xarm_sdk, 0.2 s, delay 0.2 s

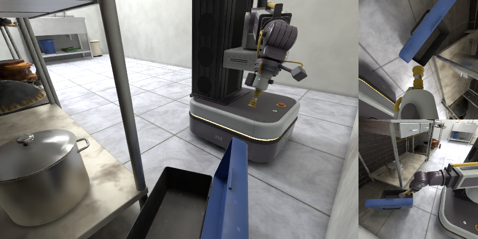R 264 -519 453, -5 -42 -91, -11 -90 42, 40. Camera 451 -1000 669, -63 62 -47, 71 70 -3
arm.set_servo_cartesian([264.3, -519.1, 453.3, 155.1, 0.0, -7.1])
arm.set_gripper_position(850)

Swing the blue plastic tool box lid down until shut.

arm.set_servo_cartesian([264.4, -519.2, 421.1, 155.1, 0.0, -7.1])
